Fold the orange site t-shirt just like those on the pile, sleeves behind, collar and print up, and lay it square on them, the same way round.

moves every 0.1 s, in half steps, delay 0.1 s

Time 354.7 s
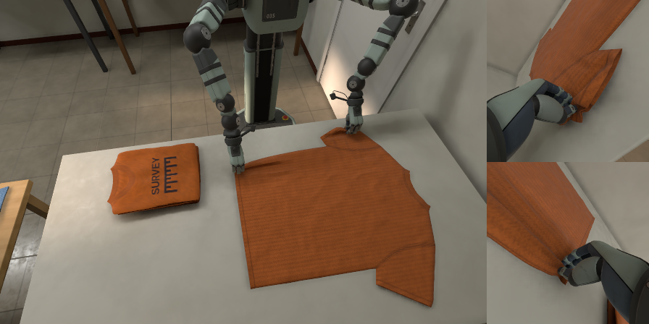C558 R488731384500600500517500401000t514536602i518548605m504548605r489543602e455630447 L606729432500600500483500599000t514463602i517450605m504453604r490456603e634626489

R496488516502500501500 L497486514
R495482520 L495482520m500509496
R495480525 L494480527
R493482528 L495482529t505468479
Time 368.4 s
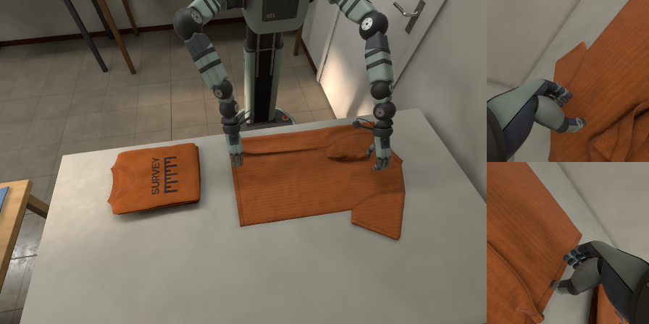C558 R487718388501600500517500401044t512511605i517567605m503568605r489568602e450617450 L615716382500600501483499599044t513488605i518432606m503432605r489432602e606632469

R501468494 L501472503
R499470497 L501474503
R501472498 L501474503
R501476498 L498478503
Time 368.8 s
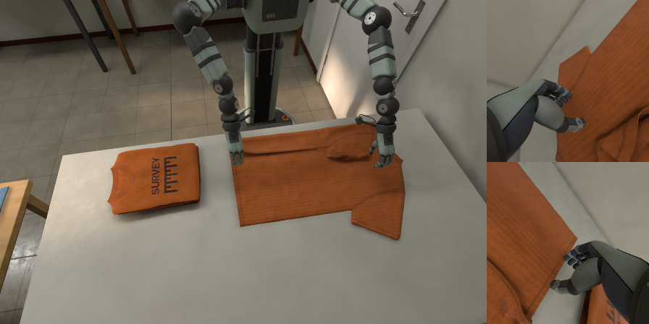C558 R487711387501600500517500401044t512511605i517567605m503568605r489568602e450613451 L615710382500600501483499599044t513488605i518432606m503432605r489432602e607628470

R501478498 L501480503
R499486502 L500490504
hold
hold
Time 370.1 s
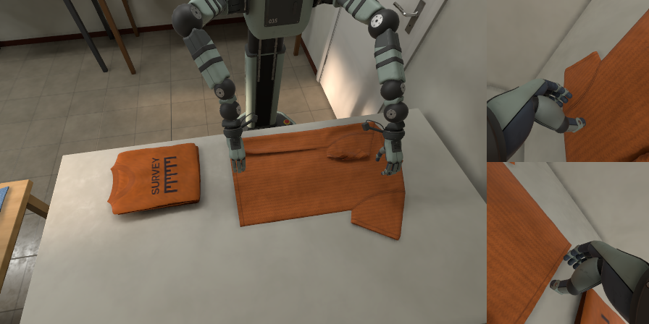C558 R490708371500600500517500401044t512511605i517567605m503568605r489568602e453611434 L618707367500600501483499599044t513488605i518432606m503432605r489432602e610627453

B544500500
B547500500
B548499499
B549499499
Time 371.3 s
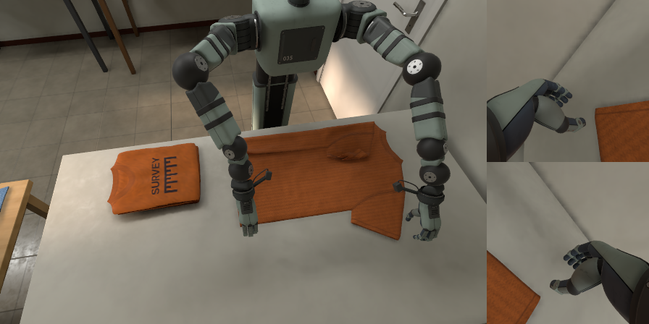C558 R499708316501600500517500401044t512511605i517567605m503568605r489568602e461611380 L627708311500600501483499599044t513488605i518432606m503432605r489432602e619626399

B511500500
hold
hold
hold
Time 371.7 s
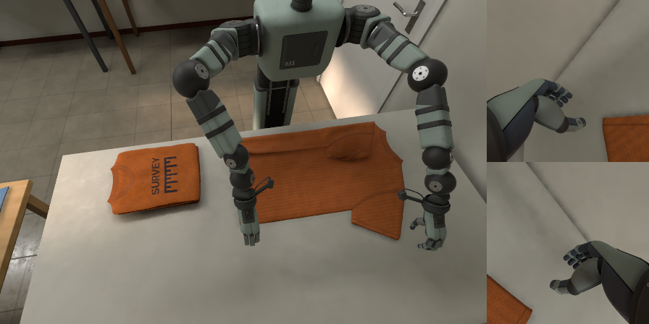C558 R500708312501600500517500401044t512511605i517567605m503568605r489568602e462611378 L628708308500600501483499599044t513488605i518432606m503432605r489432602e620626396

hold
hold
hold
hold
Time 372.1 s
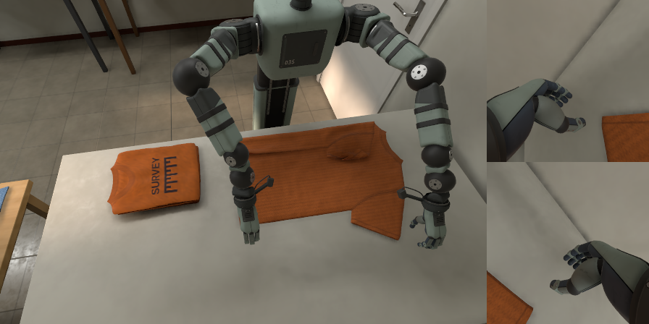C558 R500708312501600500517500401044t512511605i517567605m503568605r489568602e462611378 L628707308500600501483499599044t513488605i518432606m503432605r489432602e620626396

hold
hold
hold
hold
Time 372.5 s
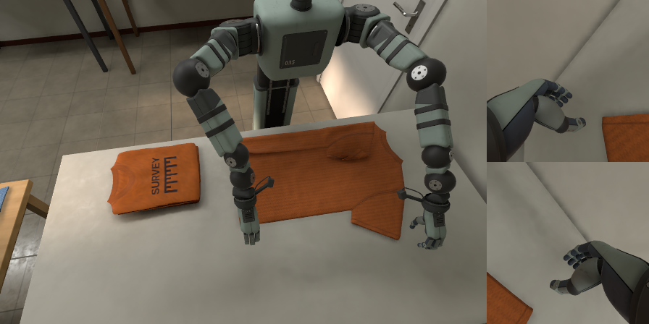C558 R500708313501600500517500401044t512511605i517567605m503568605r489568602e462611378 L628707308500600501483499599044t513488605i518432606m503432605r489432602e620626396

R501488503e504494497 L498488503e495500497
R501472503e504478497 L498472503e495482497
R499456502e505464498 L502456505e495468497
R500452504e504460500 L501450507e497464498
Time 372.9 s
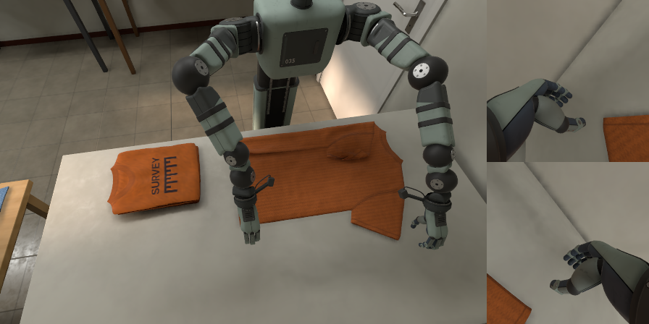C558 R500704312501600500517500401044t512511605i517567605m503568605r489568602e462606378 L628703308500600501483499599044t513488605i518432606m503432605r489432602e620620396

R500456504e504464497 L500456504e497470498
R501464503e505468496 L501464503e493474496
R500474500e507474492 L501474503e491482495
hold
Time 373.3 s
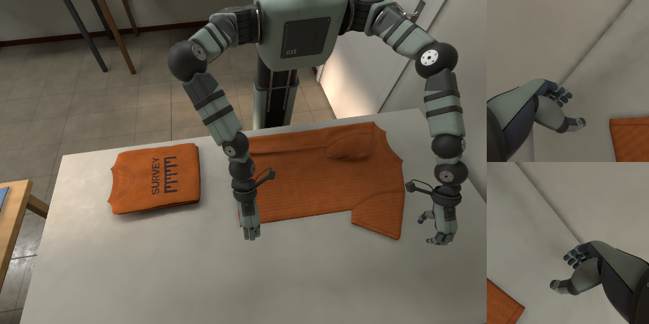C558 R500695312501600500517500401044t512511605i517567605m503568605r489568602e462598378 L628694308500600500483500599044t513488605i518432606m503432605r489432602e620612396

hold
hold
hold
hold
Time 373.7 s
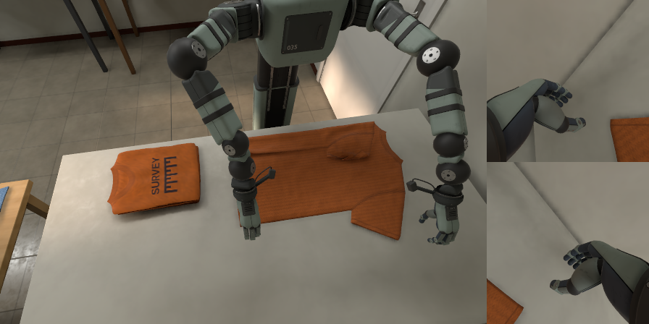C558 R500694312501600500517500401044t512511605i517567605m503568605r489568602e462597377 L628694308500600501483499599044t513488605i518432606m503432605r489432602e620612396

R499500506t500502500i500497500m500498500r500498500 L499500506t500498500i500502500m500502500r500503500
R500506509t500504500i500498500m500499500r500497500 L499506506t500497500m500501500
R499514511t501515498i500492499m500496499r500497500 L498512508t501485498i500508499m500504499
R497520514t500502500i500498500m500498500 L497518510t500498500i500503500m500502500
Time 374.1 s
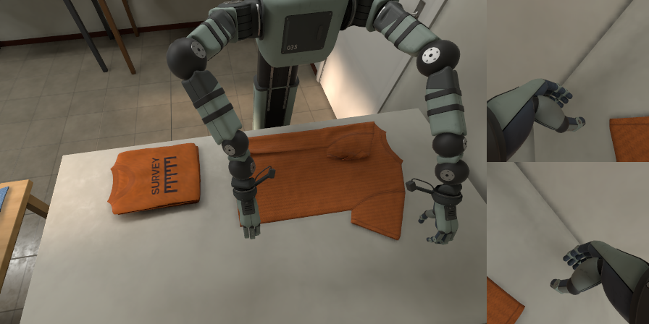C558 R500696313501600500517500401036t513517604i517564605m503566605r490566602e462598377 L627695308500600501483499599037t513484604i518435605m503434605r489435602e620613396

R495526520t501508498i500494499m500496499 L498526512t500492499i500506500m500504500
R494530522t500494500i500502500m500500501 L497530514t499506501i500498501m500501501
R495536525 L496534516i500498500
R494540527t499494501 L495538518m500499500
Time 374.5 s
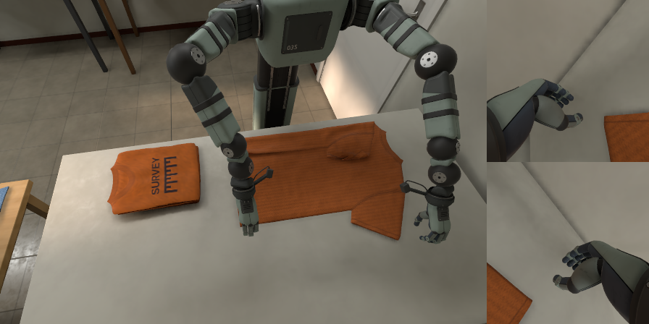C558 R498703318500600500517500401034t513517604i517562605m503564605r490565602e461602377 L627702311500600501483499599034t512483605i518437606m503436605r489435602e620617396

R494542527 L496540516
R493544528 L496542519
R493544528 L495542518
R493544528 L495542518
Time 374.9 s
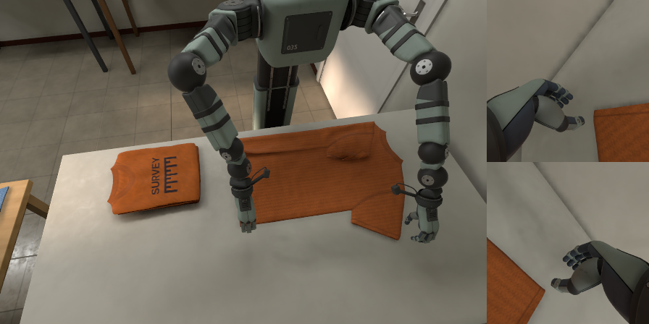C558 R497713323500600500517500401037t512514604i517564605m503565606r490565602e460608376 L626712314500600501483499599037t512485605i518436605m503436605r489435602e620622396

R493542528 L496540516498500499500
R494540527 L496538516
R495538525 L496536516
R495532520e497530501 L497530514
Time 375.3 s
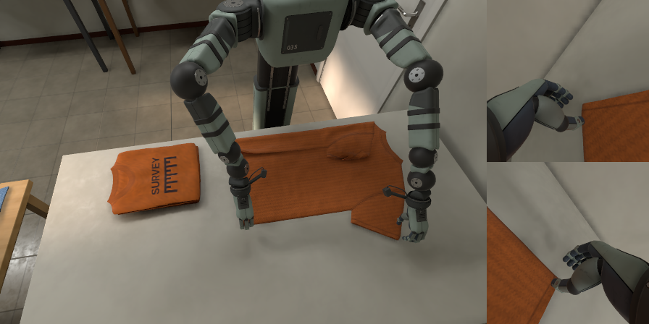C558 R496723329500600500517500401037t512514604i517564605m503565606r490565602e460614376 L625721316500600500483500599037t512485605i518436605m503436605r489435602e618629397

R495528518 L498526512
R496522519 L496522511
R498514512 L498512508
R500510509 L499508506
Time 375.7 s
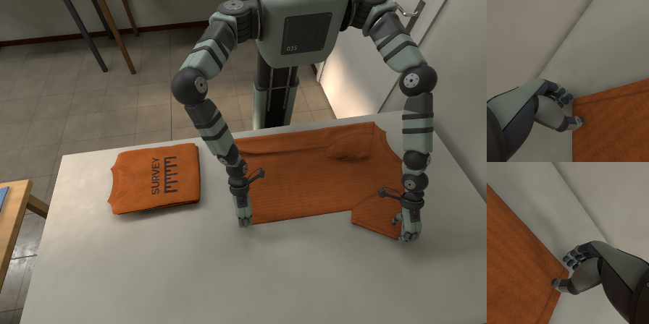C558 R495728332501600500517500401037t512514604i517564605m503565606r490565602e460618376 L624727318500600500483500599037t512485605i518436605m503436605r489435602e618633398

L500502504
hold
hold
hold
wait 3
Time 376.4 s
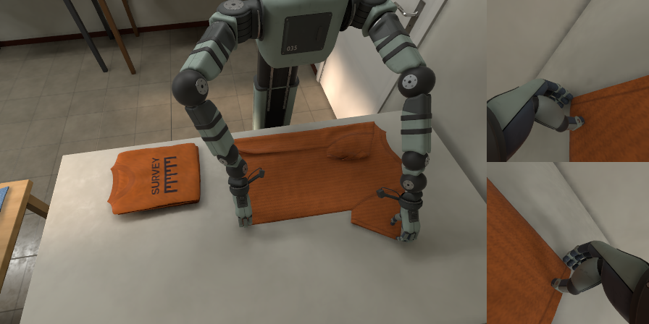C558 R495729332500600500517500401037t512514604i517564605m503565606r490565602e460618376 L624727318500600500483500599037t512485605i518436605m503436605r489435602e618633398

L500496504
hold
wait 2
R499500502 L501500503
R499504502 L501502503
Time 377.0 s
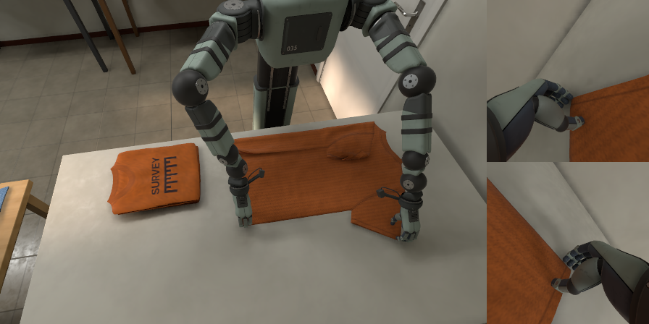C558 R495729332500600500517500401037t512514604i517564605m503565606r490565602e460619376 L624727318500600500483500599037t512485605i518436605m503436605r489435602e618633398

R501506503 L500504504
R501506503 L500504504
R501504503 L500504504
R499504502 L498504503
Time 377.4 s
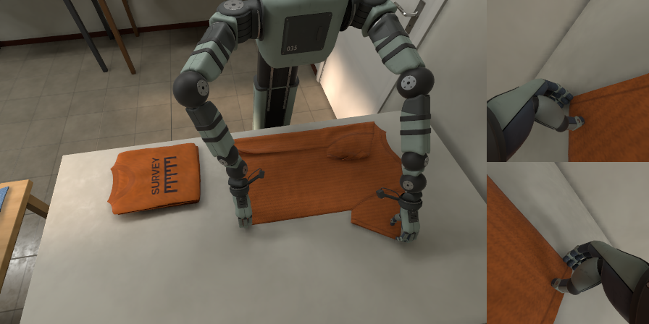C558 R495730333500600500517500401037t512514604i517564605m503565606r490565602e461620376 L624728318500600500483500599037t512485605i518436605m503436605r489435602e617635398

R499504502 L498504503
R499506502 L500504504
R499506502 L500506504
hold
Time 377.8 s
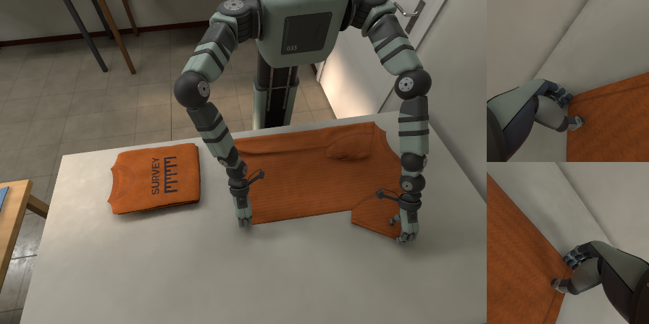C558 R495731332501600500517500401037t512514604i517564605m503564606r490565602e461620376 L624729318500600500483500599037t512486605i518436605m503436605r489435602e616637398

Rm500500499 L500506504t501500499
L500508504
Rt501501500
L499506506t501499500
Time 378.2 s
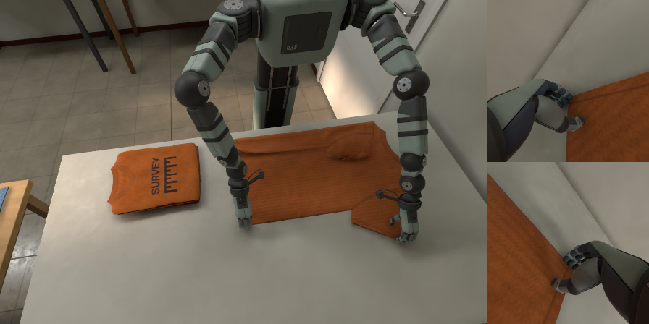C558 R495731332501600500517500401037t512514604i517564605m503564605r490565602e461621376 L624729318500600499483501599037t512486604i518436605m503436605r489435602e616637398

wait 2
Rt501501501m500500501
hold
R501504503499500502500
Lt501499501
Rt501501500
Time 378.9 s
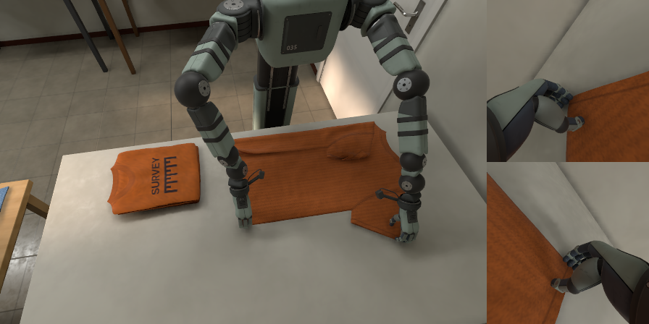C558 R495731332500600500517500401037t512514605i517564605m503564606r490565602e461620376 L624729318500600499483501599037t513486604i518436605m503436605r489435602e616637398

R498506503t501503499m500499499r500497500 Lt500498500i500501500m500502500r500502500
R499506506t501508499i500497500m500498499r500494500 L498506508t501491499i500505500m500503500r500506500
Rt501517497i500492499m500495499r500494500 Lt502479495i500512498m500506499r500507500
R499504506t503528492i500486497m500492498 L500506509t503468489i500519495m500509497
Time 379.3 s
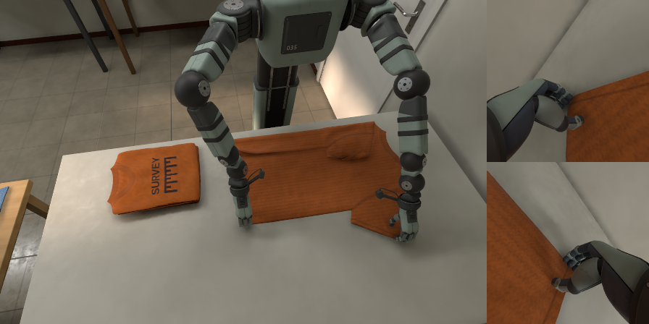C558 R495731333500600500517500401028t513520604i517560605m503562605r490560602e461620376 L624729318500600499483501599025t513478604i518441605m504439605r489440602e616637398

R499504506t504536484i500479494m500488497r500497500 L499506511t503468486i499520494m500512497r500505500
R499502506t503524488m500490497r500495500 L499504511t502483492i499512496r500505500
R498502508t501510495i499490497m500493499r500494500 Lt501493498i500508499m500505500r500506500
R498502508t500504499i499492498m500497500r500495500 L500504512t501497500i500506499m500501501r500505500
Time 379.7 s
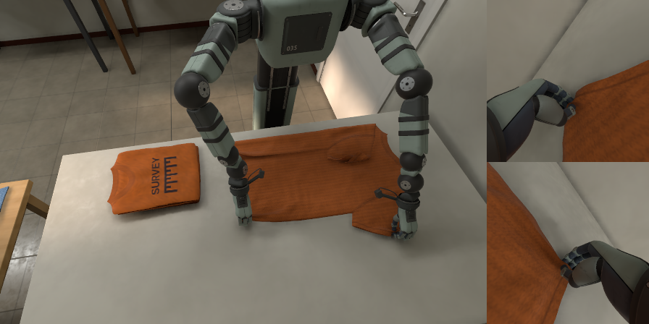C558 R494731334500600500517500401000t514541598i518552603m503552602r490554602e461621376 L624730319500600499483501599000t514461599i517449603m503450603r489446602e617636398

R498504508t500501501i499493499m500498501r500496500 Lt500499501i500505500r500504500
R499506506t500499502i500494499r500497500 L499506511t500501502i500504500m500500501r500504500
R498506508t500500501m500498500r500497500 L499508511t500502502
R499506511t500499501r500497500 L500508512t500503502i500503500r500503500
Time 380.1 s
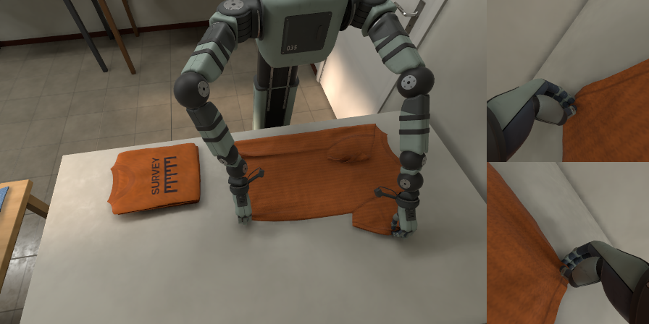C558 R494731334500600499517499401000t514539600i518551604m503551604r490550602e460621376 L623730320500600499483501599001t513464602i517451604m503449604r489451603e618635398

R499506511t501508497i499490497m501496499 L499508513t501493497i500507498m500504499r500503500
R499506511t503520489i499483493m501493497 L498508515t503480489i499514494m500508497
R498506512t504524484i499480491m501491496r500499500 L498506515t505471481i499520490m500510496
R497506514t504524484r500499500 L498506515r500501500
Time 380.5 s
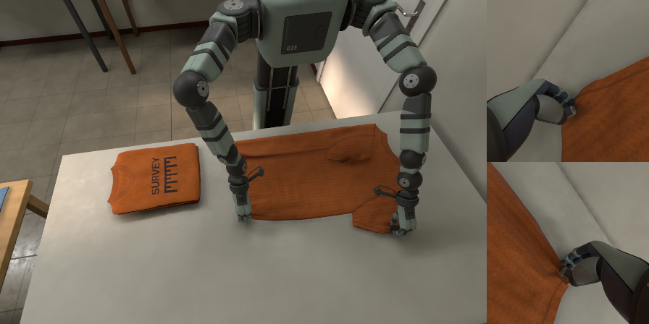C558 R494731336500600499517499401000t514540600i518551604m504549603r490548602e460620376 L623730321500600499483501599000t513463602i517452604m503454603r489454603e619633398

R498506512t504524484i499479491m500491497r500498500 L499508513t505472481m501507497r500501500
Rt505524484 Lt505471481i499521490m501507497r500502500
R497506505t505525483i501477490m500490496
Rr500498500 L499506506i499522490
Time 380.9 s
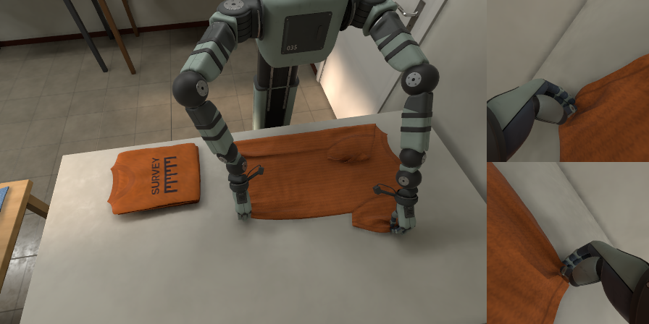C558 R494731337500600499517499401000t512540600i515551605m503548604r490546602e460620376 L623730322500600499483501599000t514462602i518452604m503455603r489456603e620632398

Rt505526483m501490496 Lt504471481m501508497r500501500
Ri500477489 Lr500501500
L501508507t505470480i499523489r500502500
Rt505526482m500490495 Lt505469480m500508496
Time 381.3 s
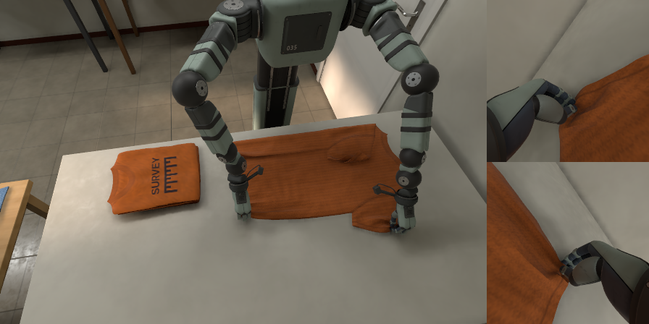C558 R494731337500600499517499401000t514540600i518551605m504548604r490545602e459620377 L623729322500600499483501599000t514463602i517452605m504456603r489457603e620632398

hold
Ri498477489 Li498523488
Lt505468479i498524488m500509496r500501500
R502504505r500499500 L498504508
R502502505504498500500 L497496514504500500500
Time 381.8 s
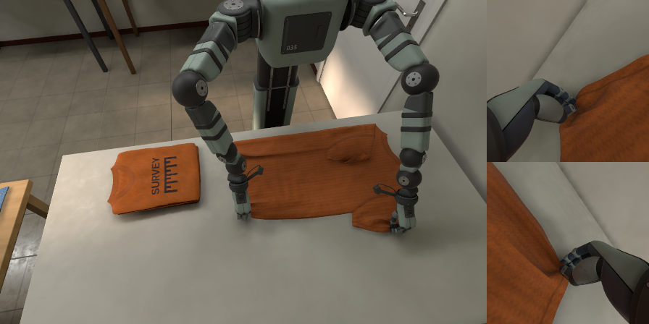C558 R494731337500600499517499401000t514540600i519550605m503547604r490545602e459620376 L623729322500600499483501599000t514462602i518452605m503457603r489458603e620632398

R500498504t504527482 L497488517i498525487r500501499
R499494506m501490495 L499478518t505468478m502508496
R501492507i497477489 L498470520r500501500
R499488506i497476489 L497468521
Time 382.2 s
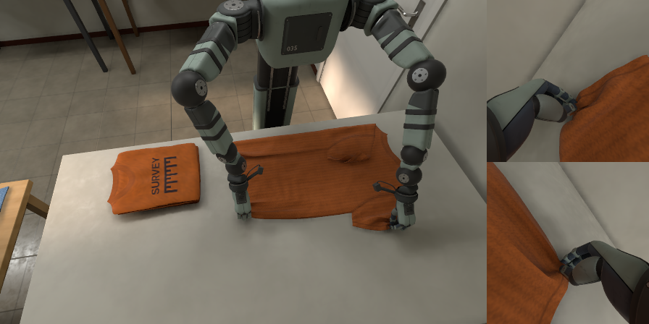C558 R494730337500600501517501402000t515541601i519550605m504547604r490544602e459619377 L623726325500600501483499599000t514460602i518452606m502458603r489460602e624625398

R499488506m500489495 L496468523i498526487
R499488506r500499500 L495466525
R499486506t504528481i497476488 L496466528500498500500
R500486509 L496464532m501508495r500501500
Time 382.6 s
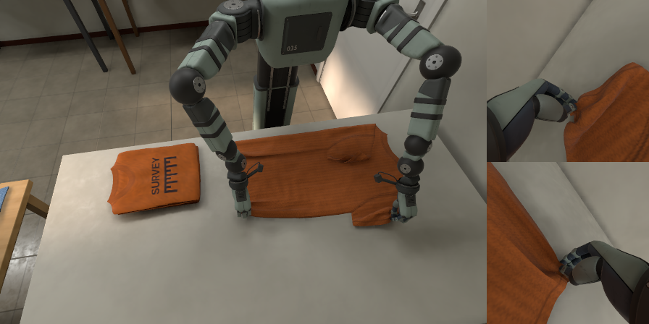C558 R494728338500600501517501402000t515540601i519550606m504547605r490543602e458617377 L622719330500600501483499599000t515459601i518453606m503459603r489460602e628615400

R499486511m500489494 L494464536
R498486512i497475488 L493462537t504471480
R499486513 L493460542
R498486515 L492460546
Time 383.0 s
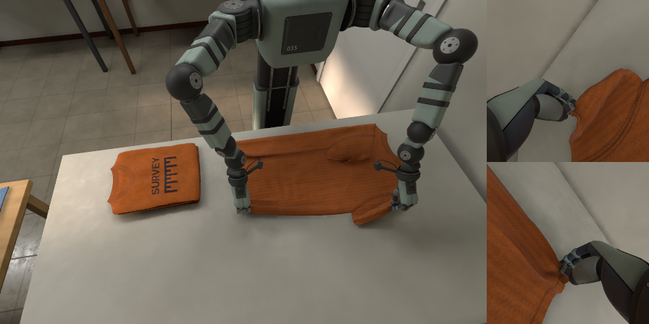C558 R493725340500600501517501402000t515540601i519550606m505547605r490543602e456614378 L620711338500600501483499598000t514458601i518453606m502459603r489461602e632605403

R498488512r500499500 L494468540i497527486
R498494508t504529480 L497482521m502508496r500501500
hold
hold
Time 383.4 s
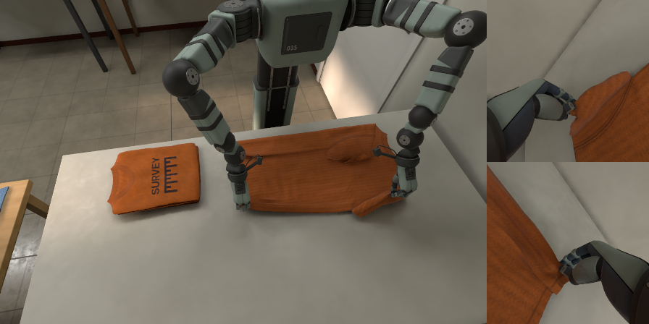C558 R493723342500600501517501402000t515540601i519550606m505547605r490542602e455613378 L619705345501600501483500599000t515457601i519452606m503459603r489461602e634600406

Rm499488494
Lt503471479
L499500502m500509495
Ri497475487
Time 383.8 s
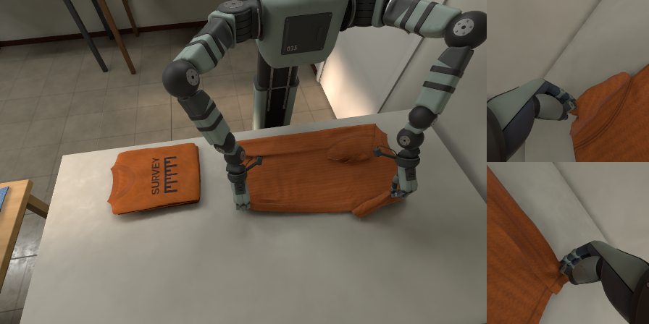C558 R493723342500600501517501402000t515540601i519550606m505547605r490542602e455613378 L619706344500600501483499598000t516457601i519452607m504459604r489462602e634600406

hold
Li496528485
hold
hold
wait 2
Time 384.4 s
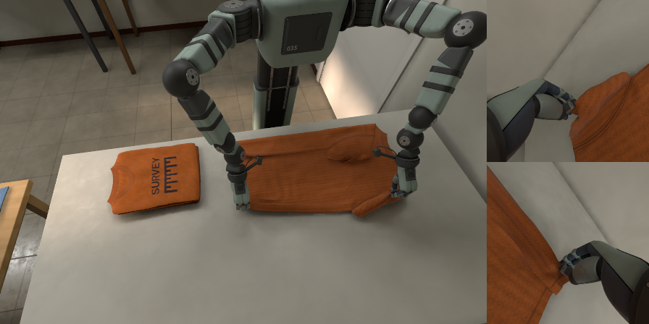C558 R493723342500600501517501402000t515540601i519550606m505547605r490542602e455613378 L619706344500600501483499599000t514456601i519452607m502460603r489462602e634600406

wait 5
R500490509 L496476523499500502500
R497482517497502501500 L493456544
R495482520 L494454556e527464533
R494486522 L492460560
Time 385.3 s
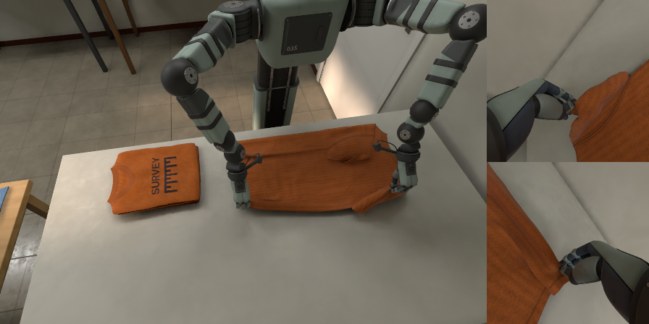C558 R493721344500600500517500401000t515540601i519550606m505547605r490542602e453611379 L618700350500600500483500599000t514456601i519452607m502460603r489462602e638594411

R497490521 L491468557
R497492521 L491476557
R495494520 L490482554
R495494520 L490488554
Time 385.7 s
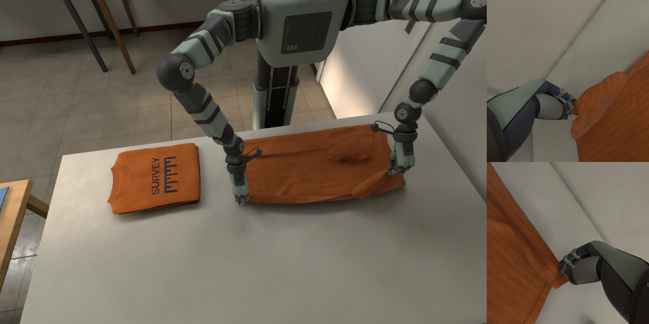C558 R492719349500600500517500401000t515540601i519550606m505547605r490542602e451609380 L616694363500600500483500599000t514456601i519452607m502460603r489462602e642588418

R497496521 L490496554
R495498520 L492506555
R496502519 L491514552
R497504517 L491522552
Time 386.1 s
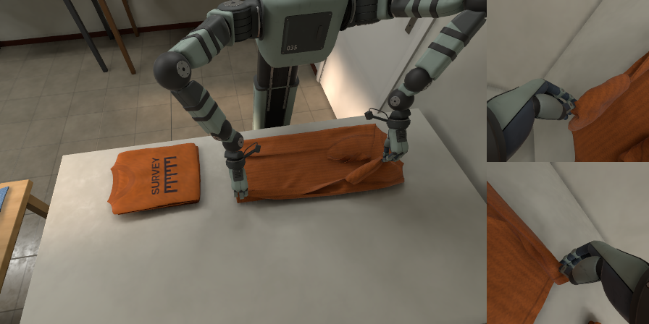C558 R491719353500600500517500401000t515540601i519550606m505547605r490542602e450609381 L614694374500600500483500599000t514456601i519452607m502460603r489462602e645588421

R497506517e494512503 L492530551
R497506517 L492534551
R498508515 L493536549
R497508514 L493538544
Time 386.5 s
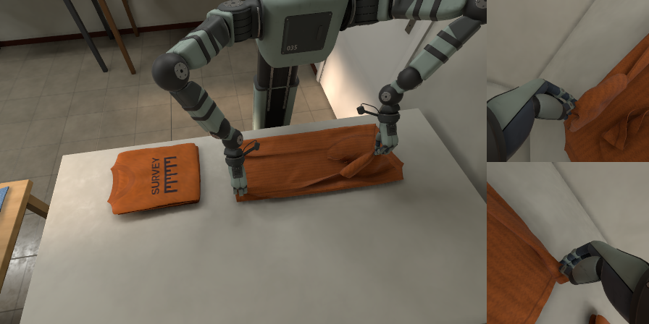C558 R491720356500600500517500401000t515540601i519550606m505547605r490542602e448611382 L613701385500600500483500599000t514456601i519452607m502460603r489462602e649596422

R498508512 L494538540
R500508509 L494538536e523554515
R498510508 L495536534e522552517
R498510508 L497532530497500501500e515546511
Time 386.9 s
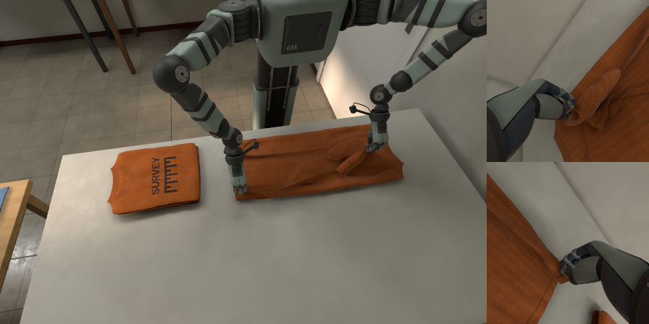C558 R490722358500600500517500401000t515540601i519550606m505547605r490542602e449613382 L611709393500600501483499599000t514456601i519452607m502460603r489462602e653607425

R499508506 L497530526
R499506506 L497526521
R498506503 L497522517
R498506503 L497520514
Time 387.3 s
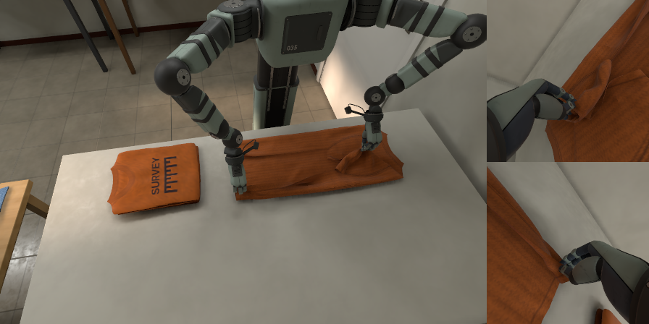C558 R490724359500600500517500401000t515540601i519550606m505547605r490542602e449615381 L610716398499600500483500599000t514456601i519452607m502460603r489462602e654615425

R500504504 L497518514
R500504504 L499516513
R498504503 L499514511
R498504503 L497512510
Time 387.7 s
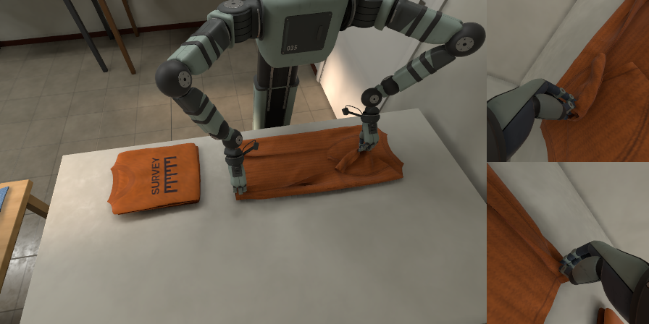C558 R490726359500600500517500401000t515540601i519550606m505547605r490542602e449616381 L610720401499600500483500599000t514456601i519452607m502460603r489462602e654620425

L498510508
R499502502 L498508508
L499504506
hold
